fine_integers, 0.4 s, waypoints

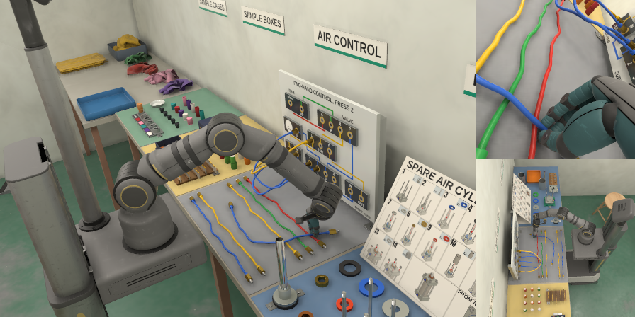R 510 -98 13, 0 -1 -100, 32 95 -1, 2, tips 13 31 103, 18 46 105, 3 46 105. Base. Camera -78 -1028 881, 33 81 -48, 89 -44 -12
51009,-9820,1274,-5068,-30994,164,219,1267,3121,10339,1820,4606,10527,337,4595,10516,0,0,0

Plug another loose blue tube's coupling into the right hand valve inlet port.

51010,-9828,1204,-5068,-30997,167,2361,1264,2025,10438,1809,5688,10523,329,5670,10517,1,-7,1
